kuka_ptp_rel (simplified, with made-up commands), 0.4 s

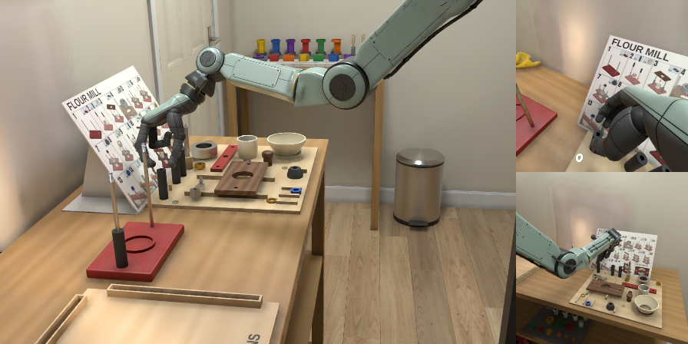R joints -23 37 63 32 -72 -18, 663 398 107, -26 26 -93, 71 71 0, 32, tips 19 30 149, 31 81 150, 8 82 150, -13 49 79. Torso joints 741. Base. Camera -524 1048 582, 73 -58 -36, -63 -77 -3

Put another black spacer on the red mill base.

PTP_REL {A1 -0.01, A2 -0.01, A3 -1.14, A4 0.20, A5 0.97, A6 -0.63}
GRIP(32.2)
